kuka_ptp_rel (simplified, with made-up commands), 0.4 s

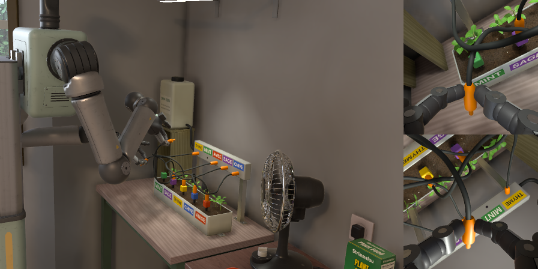R joints 14 6 -33 124 -62 -91 33, 500 15 306, 67 19 -72, 25 85 46, 7, tips 0 -15 144, 23 78 145, 0 10 144, -23 78 145. L joints -26 0 -16 125 24 -44 42, 478 172 186, 79 1 -61, -33 -83 -45, 7, tips 0 12 143, 23 -87 141, 0 -13 144, -23 -78 145. Torso joints 918. Base. Camera -318 -1597 751, 51 83 -22, 86 -51 5

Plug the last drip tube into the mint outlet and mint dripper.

R: PTP_REL {A1 8.27, A2 -11.63, A3 13.57, A4 -20.70, A5 -9.16, A6 10.46, A7 -16.33}
R: GRIP(0.0)
L: PTP_REL {A1 0.53, A2 -0.85, A3 1.01, A4 -5.40, A5 -5.33, A6 14.21, A7 12.19}
L: GRIP(0.0)
